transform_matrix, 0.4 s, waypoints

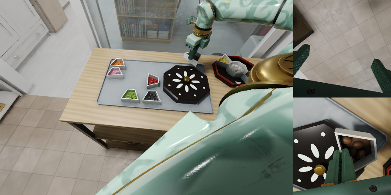R 381 -546 116, 0 1 -100, -4 -100 -1, 2. L 342 384 121, 0 0 -100, 0 100 0, 110. Base. Camera 138 -45 549, 40 -34 -85, -65 -76 0
right matrix: 0.999 -0.038 0.004 0.381 -0.038 -0.999 0.012 -0.546 0.004 -0.012 -1.000 0.116; gripper: 0.002
left matrix: -1.000 0.000 0.000 0.342 0.000 1.000 -0.001 0.384 0.000 -0.001 -1.000 0.121; gripper: 0.110
base: 0.000 0.000 0.000

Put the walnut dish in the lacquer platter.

right matrix: 0.843 -0.538 0.005 0.311 -0.538 -0.843 0.006 -0.642 0.001 -0.008 -1.000 0.115; gripper: 0.000
left matrix: -1.000 0.000 0.000 0.342 0.000 1.000 0.000 0.384 0.000 0.000 -1.000 0.121
